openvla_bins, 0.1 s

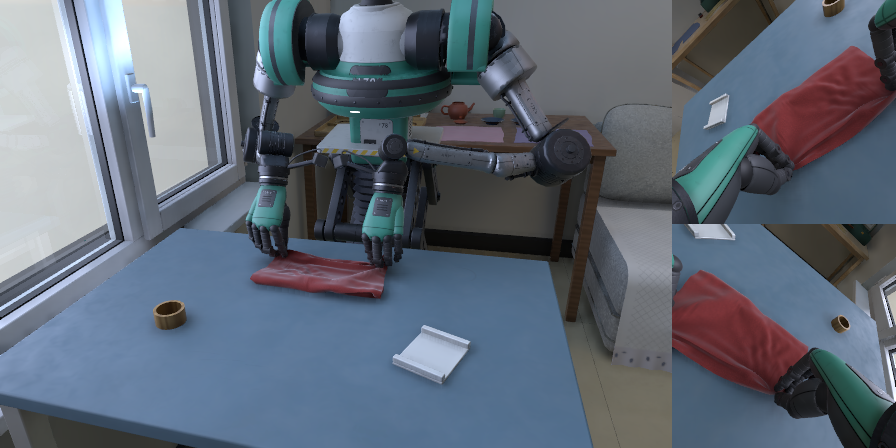R -113 54 1051, 14 81 56, -29 58 -76, 0, tips 14 41 125, 21 54 127, 4 52 125, -13 51 122, -28 53 110. L 81 70 1006, 7 80 60, 27 -59 76, 0, tips 14 -43 123, 21 -50 126, 4 -52 125, -13 -51 122, -28 -52 109. Base. Camera 478, -3 -92 -39

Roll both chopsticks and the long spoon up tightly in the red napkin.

128 128 128 128 128 128 48 128 125 128 128 131 127 128 130 128 128 128 128 128 128 128 128 128 128 128 128 128 53 128 131 128 128 126 128 128 126 128 128 127 128 128 127 128 128 128 128
